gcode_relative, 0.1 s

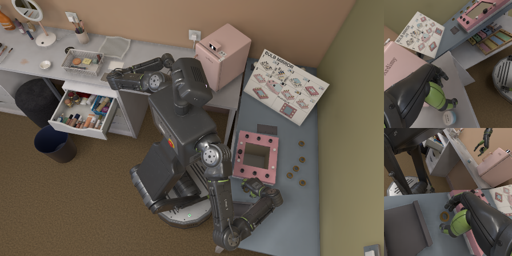R 186 -348 45, -1 4 -100, 0 100 4, 42, tips 15 19 124, 24 75 126, 6 75 125, -10 41 66, -21 39 59. L 253 339 138, 0 0 -100, -78 63 0, 37, tips 15 -12 124, 15 -82 125, 6 -44 74, -9 -41 66, -21 -39 60. Base. Camera -281 -530 1441, 27 41 -87, 84 -55 0

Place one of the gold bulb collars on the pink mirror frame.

T1 G91 G1 X2.2 Y2.0 Z-1.9 A0.0 B0.0 C0.0 S41.4
